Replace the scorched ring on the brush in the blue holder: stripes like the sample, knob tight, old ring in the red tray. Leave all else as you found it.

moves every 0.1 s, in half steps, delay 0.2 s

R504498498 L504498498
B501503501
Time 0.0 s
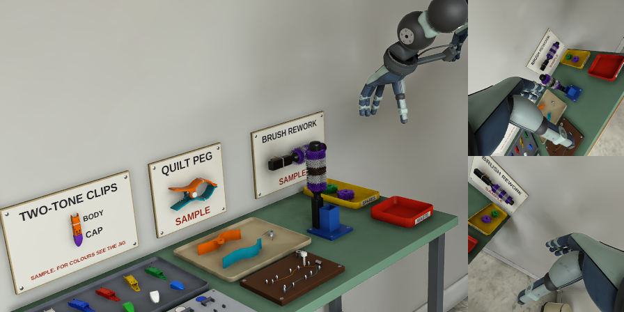C516 R639562633501600500454501589080t513490603i518589604m503590605r489590602e715518589 L572574559500600500546500411081t513510603i518411604m503411605r489410602e641511543

B504509505
B507519510
B511529514
R492502497 B514539518
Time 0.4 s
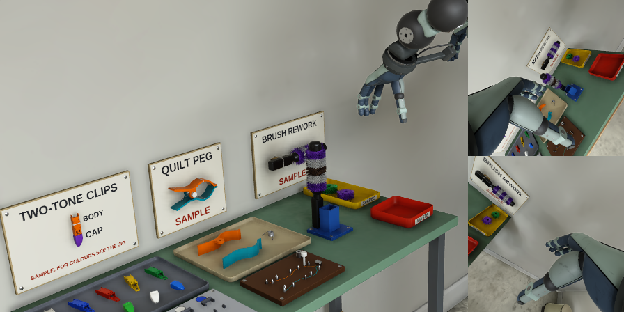C516 R637561632500600500453500588080t513490603i518589604m503590605r489590602e713518589 L570573557499600500547500412081t513510603i518411604m503411605r489410602e640511543

B517547522
B519553526
B521557528
B522560530
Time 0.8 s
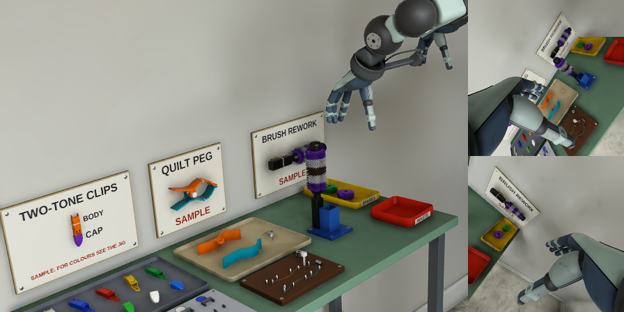C516 R613562625501600499448501586080t513490603i518589604m503590605r489590602e694518587 L550574547500600500552500414081t513510603i518411604m503411605r489410602e623511537

B522562530
B522561530
B521559529
B520556527
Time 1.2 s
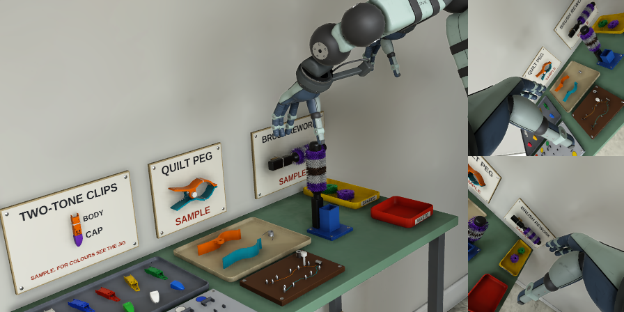C516 R578562613501600500441501581080t513490603i518589604m503590605r489590602e663518582 L522574530500600500559500419081t513510603i518411604m503411605r489410602e597511526

B518551524
B516543521
B513535518
B510526513
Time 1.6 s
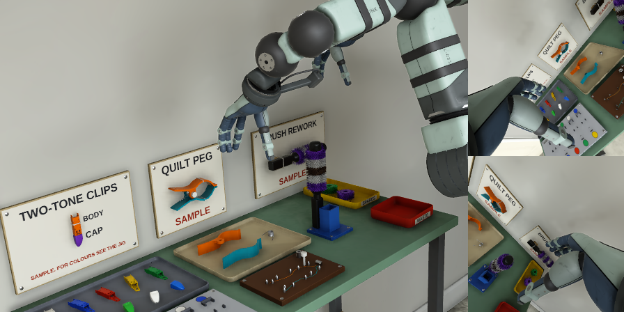C516 R544562597501600500435501576080t513490603i518589604m503590605r489590602e629517573 L496574510500600500565500424081t513510603i518411604m503411605r489410602e568511511

B506517508
hold
hold
hold
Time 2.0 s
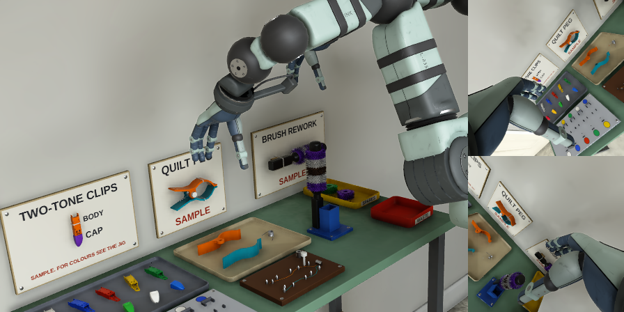C516 R534562592501600500433501574080t513490603i518589604m503590605r489590602e620517570 L489574503500600500567500426081t513510603i518411604m503411605r489410602e561511507

hold
hold
hold
hold
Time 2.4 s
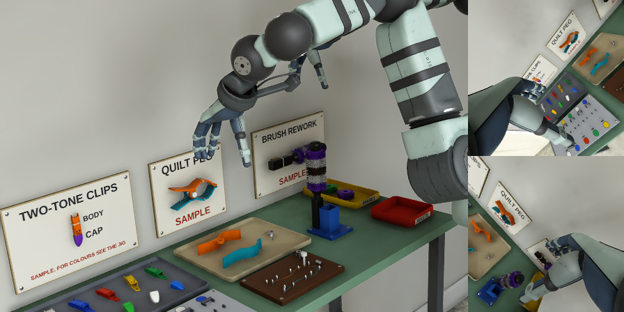C516 R536562593500600500433501574080t513490603i518589604m503590605r489590602e620518570 L490574504500600500567500426081t513510603i518411604m503411605r489410602e561511507

hold
hold
hold
hold
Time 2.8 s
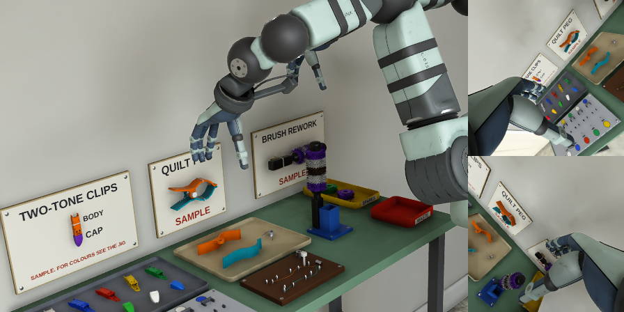C516 R535562592501600500433501574080t513490603i518589604m503590605r489590602e620518570 L489574503500600500567500426081t513510603i518411604m503411605r489410602e560511507

E492501
E469505
E436511
E402517
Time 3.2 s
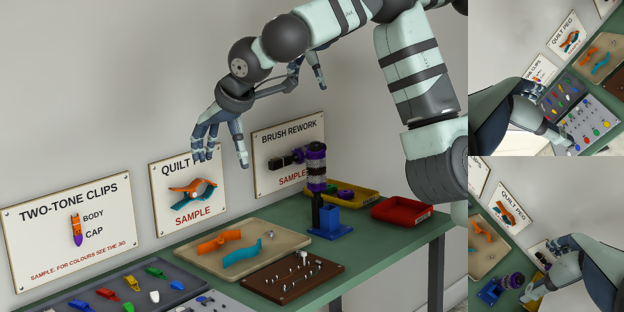C516 R535562592501600500433501574080t513490603i518589604m503590605r489590602e620518570 L489574503500600500567500426081t513510603i518411604m503411605r489410602e560511507

E379522
E371523
E382521
E410516
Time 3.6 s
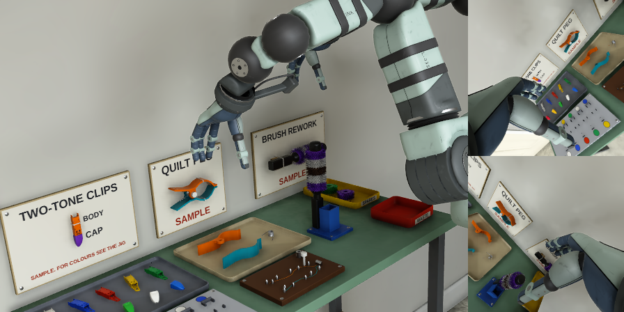C516 R535562592501600500433501574080t513490603i518589604m503590605r489590602e620518570 L489574503500600500567500426081t513510603i518411604m503411605r489410602e560511507

E446509
hold
hold
hold
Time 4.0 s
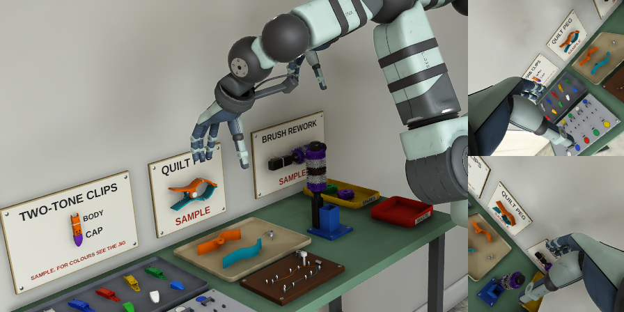C516 R535562592501600500433501574080t513490603i518589604m503590605r489590602e620518570 L489574503500600500567500426081t513510603i518411604m503411605r489410602e560511507

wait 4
Lr500503501
Li501500500m501500500r500520500
Li502500500r501549484
Lm502500500r502552463
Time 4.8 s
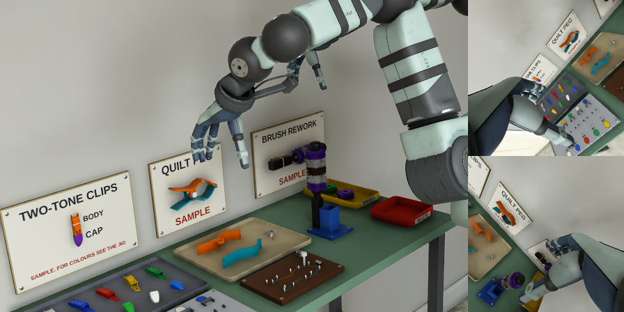C516 R535562592501600500433501574080t513490603i518589604m503590605r489590602e620518570 L489574503500600500567500426081t513510603i518411604m503411605r489411603e560511507

Lr502535457
hold
hold
Lr500501495
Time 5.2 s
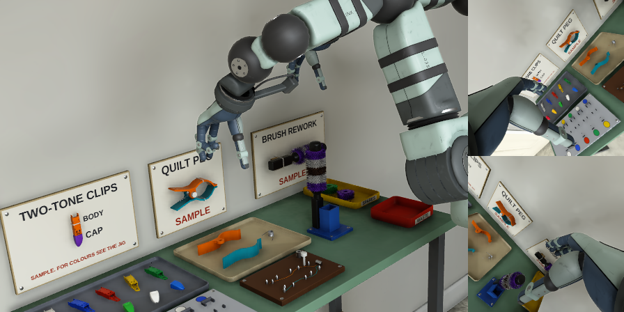C516 R535562592501600500433501574080t513490603i518589604m503590605r489590602e620518570 L489574503500600500567500426081t513510603i520411604m505411605r491466565e560511507

Lr500500496
Rr500497501
Ri501500500m501500500r500480499 Lr500499498
Ri502500500r501451484
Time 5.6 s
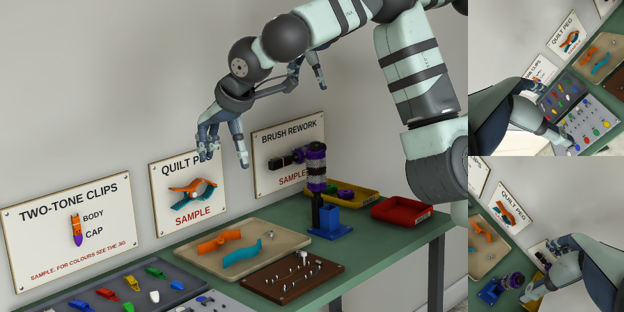C516 R535562592501600500433501574080t513490603i518589604m503590605r489590602e620518570 L489574503500600500567500426081t513511603i520411604m505411605r491467557e560511507

Rm502500500r502449462
Rr502465457
hold
hold
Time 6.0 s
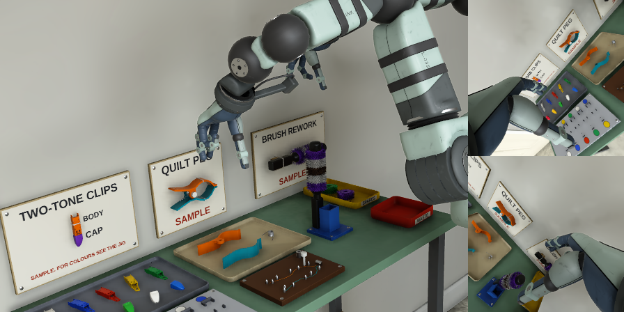C516 R535562592501600500433501574080t513490603i519589604m505590605r491538579e620518570 L489574503500600500567500426081t513511603i520411604m505411605r491466555e560511507

Rr500500495
R509502504500498500500t500502501i500495501m500498500r500501496 L506498506500502500500t500498501i500505501m500502500
R523510516500488500500t500506501i500491501m500494500 L516502523500508500500t500494501i500509501m500506500
R539518528500478500500t500509501i500489501m500491500 L528504545500516500500t500491501i500511501m500509500
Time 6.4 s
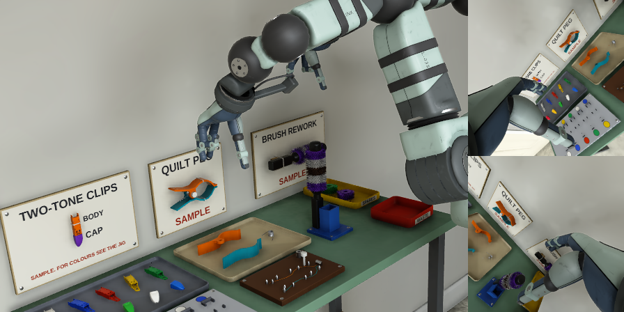C516 R535562592501600500433501574080t513489603i520589604m505590605r491533558e620518570 L489574503500600500567500426081t513511603i520411604m505411605r491466555e560511507

R556526542499468502500t500508501i500495500m500489500 L542508574500526500500t500490501i500511500m500511500e527498513
R566530549499464502500t500505500i500496500m500495500 L551510592500534500500t500489500i500510500m500511500e532500517
R570534550500460500500t500505500i500496500m500495500 L555512597500536500500t500489500i500510500m500511500e533498512
R569534549500460500500t500504500i500497500m500496500 L553512596500536500500t500490500i500504500m500507500e529500515
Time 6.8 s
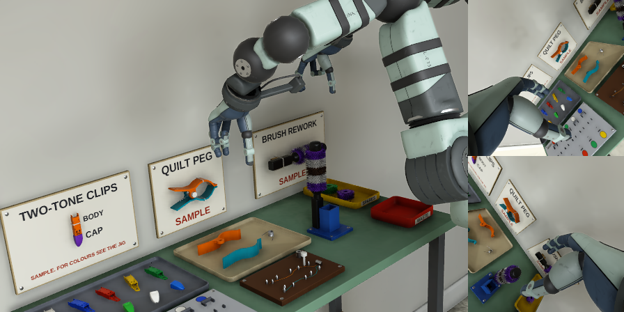C516 R543566599501600500421501561068t513498605i520578605m505579605r491534555e630516581 L495576515500600500556500417066t513501605i520424605m505421605r491466555e564511509

R567534547500460500500i500499500m500498500 L550512594502536501500t500495500i500504500m500505500e525500510
R567534547500460500500t500513500i500494500m500493499r500500499 L550512594502538501500t500499500i500501500m500501500e518502512
R569536549500460500500t500502500i500499500m500499500r500500501 L552512595500538500500t500488499i500507499m500506499r500500499e513504513
R567534548500462500500i500501500r500500501 L553512596500536500500t500499500i500501500m500502500r501500500e507504512
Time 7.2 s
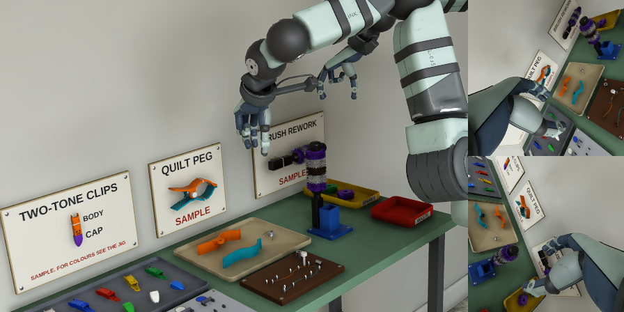C516 R557573609500600500407500536060t513502605i520575605m505576605r491534555e648519598 L505578535500600500533500405048t513491605i520431605m505430605r491466555e570511512

R567534548500462500500i500503500r500500501 L552512595500536500500t500493500i500503500m500504500r501500500e502506511
R567534547500460500500 L552512595502536501500t500504500i500497500m500499500r500500501e493504510
R567534547500460500500 L550514594501536498500e488510518
R562532547500462500500 L550514594501536498500m500499500e479510517
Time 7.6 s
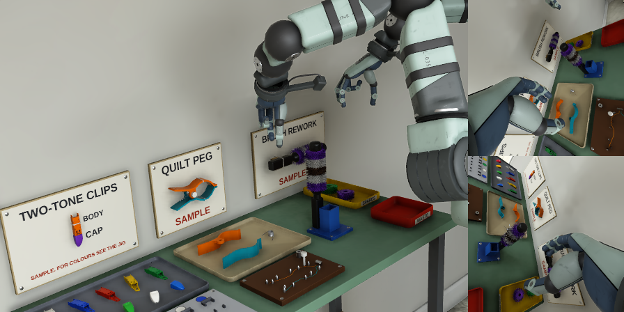C516 R571581620500600500400500509057t513505605i520575606m505575605r491534556e663527608 L516581556500600499506499400039t513486605i520435605m505433605r492466555e573512514

R552528540500468500500 L550514594501536498500e475514519
R540520527501476498500 L550510594502536501500
R521508512501488498500 L548512593502536501500
L548514593503536499500e460528534
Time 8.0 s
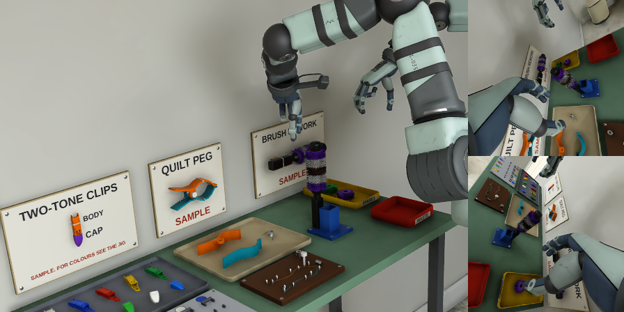C516 R583587629499600499401499483058t513504605i520575606m505575605r491534556e673535613 L527584576500600499480499402044t513489604i520432605m505432605r492466556e569514518

L548514593501536498500e452534535
L546510586501534498500
L538508569500528500500
L526506547502518501500
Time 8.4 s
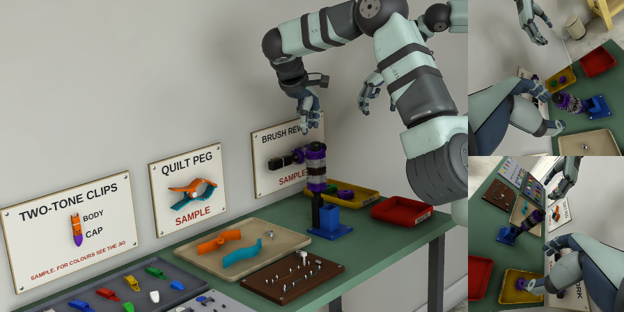C516 R585588630500600500402500480058t513504605i520575606m505575605r491534556e674536614 L537587597500600499455499410044t513489604i520432605m505432605r492466556e563520525

R501498496 L514502522503508499500
hold
hold
hold
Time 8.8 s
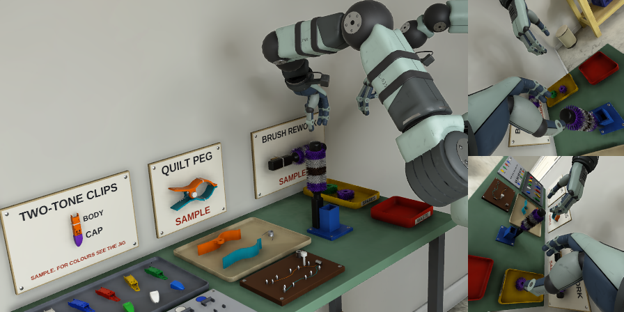C516 R585588630500600500402500480058t513504605i520575606m505575605r491534556e674536613 L542588606500600500446500416044t513489604i520432605m505432605r492466556e558526531

hold
hold
L499500494
R501498496
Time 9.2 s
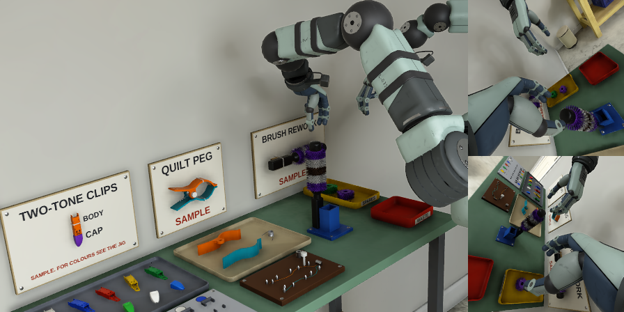C516 R585588630500600500402500480058t513504605i520575606m505575605r491534556e674536613 L541588606500600500446500416044t513489604i520432605m505432605r492466556e558526531

hold
L501498496
hold
hold
L498516499
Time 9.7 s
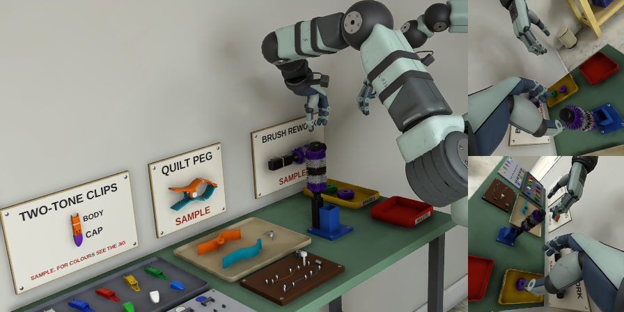C516 R585588630500600500402500480058t513504605i520575606m505575605r491534556e674536613 L541588605500600500446501416044t513489604i520432605m505432605r492466556e558526531

L498542503t500499500i500501500
L498556503t500495500i500504500m500504500
L499554502t500492500i500508500m500507500e489516512
L499534497t500489500i500510500m500510500e489508505
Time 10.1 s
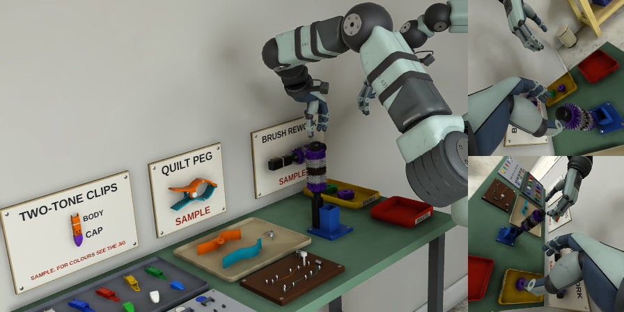C516 R585588630500600500402500480058t513504605i520575606m505575605r491534556e674536613 L541595606500600500446500416043t513488604i520433605m505433605r492466556e558528534

L501514496t500489500i500511500m500511500e492506502
Lt500497500i500503500m500503500
Lt501493498i500503499m500503499r500500499
R499498497 Lt502481494i499507498m500507497r500500497
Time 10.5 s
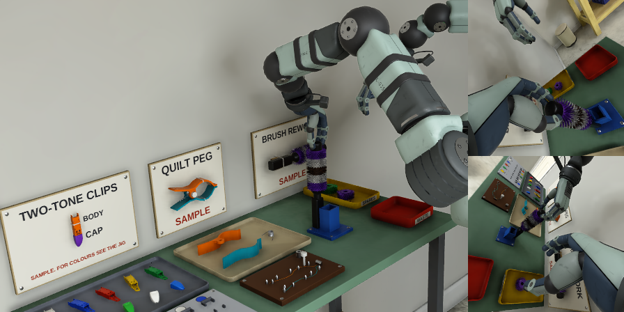C516 R585588630500600500402500480058t513504605i520575606m505575605r491534556e674536613 L541600606500600500446501416024t513479605i520443605m505442605r492466556e557529534

L499500497t503472489i499512496m499513494e486498493
Lt502475490e471492478
Lt502474490i498514496m499515494r500500498e461490469
Lt502475490r500500498e457494466
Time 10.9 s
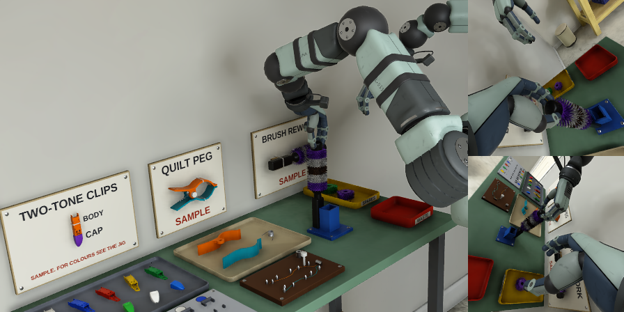C516 R585588630500600500402500480058t513504605i520575606m505575605r491534556e674536613 L541600607500600500446500416020t513476604i520444605m505443605r492466553e556528533

Lr500500498e458498469
L501498498r500500498e457502471
Le457508474
Lr500500498e458512476
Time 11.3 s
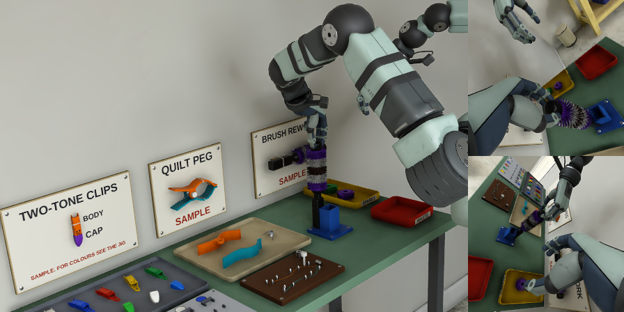C516 R584588630500600500402500480058t513504605i520575606m505575605r491534556e674536613 L541600606500600500446500416020t513476604i520444605m504443605r492466551e548526526

Le459516479
L501498496e459518482
Lr500499498e460524485
Le459528489
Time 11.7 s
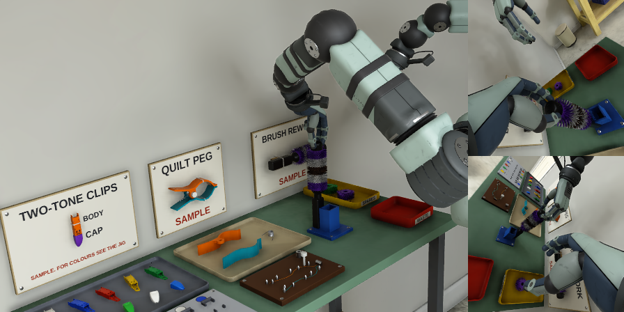C516 R585588630500600500402500480058t513504605i520575606m505575605r491534556e674536613 L541600606500600500446500416020t513476604i520444605m504443605r492466549e540528520

L499496497e464528493
L497496498501494503500
L497498498499482502500t501474490r500499499
L499498497500446500500
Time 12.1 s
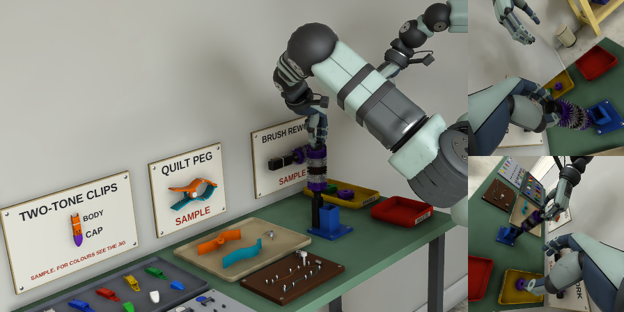C516 R584588630500600500402500480058t513504605i520575606m505575605r491534556e674535613 L541600606500600500446500416020t513476604i520444605m504443605r492465547e532532517

L502498497500408500500
L502498497500390500500
L502498497499386502500
L501500498499386502500
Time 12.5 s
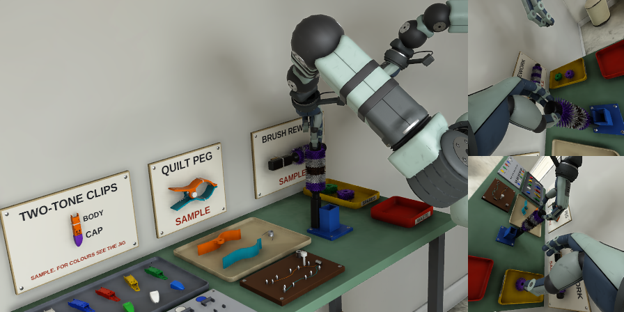C516 R584588630500600500402500480058t513504605i520575606m505575605r491534556e674536613 L540600606500600500490500401020t512476604i520445605m504443605r492464547e534529514

L498500499501386503500
L498500499500384500500e589508579
L501498498500392500500
L502500497500430500500
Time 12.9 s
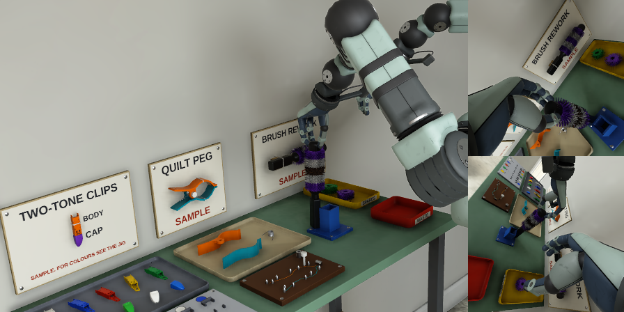C516 R585588630500600500402500480058t513504605i520575606m505575605r491534556e674535613 L540600606500600500573500431020t512477604i520445605m504443605r492464547e553524526

L502500497500472500500
hold
hold
L501498496
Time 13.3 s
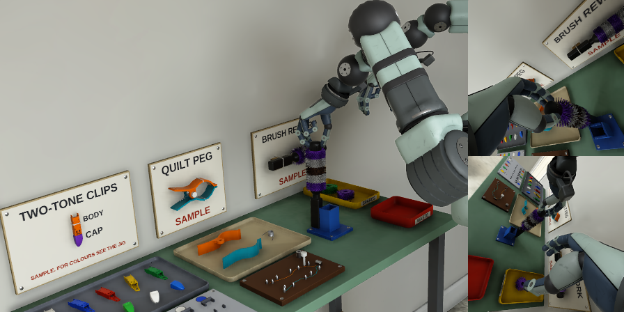C516 R585588630500600500402500480058t513504605i520575606m505575605r491534556e674535613 L541600607500600500590500457020t512477604i520445605m504443605r492464547e561526533

hold
L502498497500500500500t502481493i499509497m501510496
L499498497500496500500t500494498i500503499m500503499
L499496497t500501500i500499500m500499500
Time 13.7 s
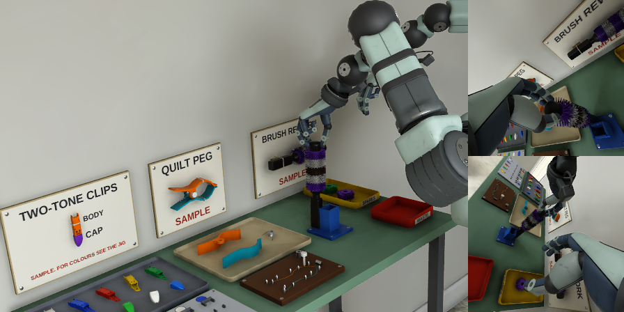C516 R585588630500600500402500480058t513504605i520575606m505575605r491534556e674535613 L540600606500600500590500457020t512477604i520445605m504443605r492464547e561526533

L499498497e494508506
L499500502500506500500i500499500m500499500
L493500522500518500500t500500499i500499500m500499500
L485498540500530500500t500502500i500496500m500497500
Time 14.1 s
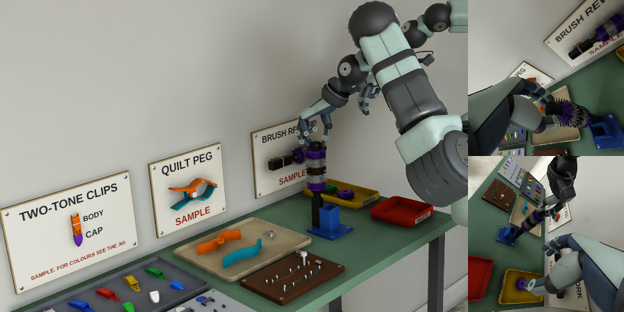C516 R585588630500600500402500480058t513504605i520575606m505575605r491534556e674535613 L540600606500600500591500458024t512479604i520443605m504442605r492464547e561527533

L470500540500534500500t500508500i500492500m500492500r500501503
L460498526500534500500t501511500i500490500m500490500r500501504
L463498504501534498500t501508500i500493500m501493500r500501504
L471496485503534499500m501497500r500501505
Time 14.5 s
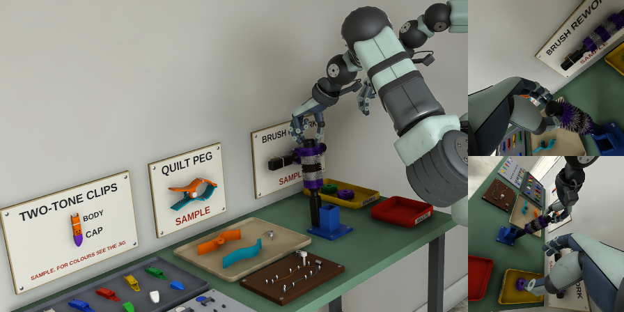C516 R585588630500600500402500480058t513504605i520575606m505575605r491534556e674535613 L536600614499600499580500441033t512483604i520438605m504437605r492465548e558529534

L489498471501534498500m501500500r500501505
L508498467500534500500
L528498473500532500500
L541498486500532500500r500500501
